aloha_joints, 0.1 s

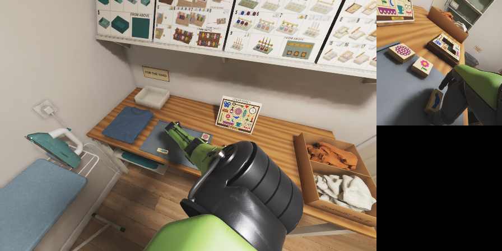R joints 27 23 39 -101 145, 385 -439 36, -1 0 -100, -95 -31 0, 37, tips 15 11 124, 15 83 125, 6 43 74, -10 40 66. Torso joints 855. Base. Head -52 49. Camera 98 -61 828, 41 -52 -75, -78 -62 0
[0.479, 0.396, 0.685, -1.758, 2.537, 0.39, 0.015, 0.011, 0.124, 0.015, 0.083, 0.125, 0.006, 0.043, 0.074, -0.010, 0.040, 0.066, 0.855, 0.000, 0.000, 0.000, -0.901, 0.851]

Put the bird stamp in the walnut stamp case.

[0.478, 0.396, 0.682, -1.752, 2.538, 0.39, 0.015, 0.011, 0.124, 0.015, 0.083, 0.125, 0.006, 0.043, 0.074, -0.010, 0.040, 0.065, 0.855, 0.000, 0.000, 0.000, -0.898, 0.851]
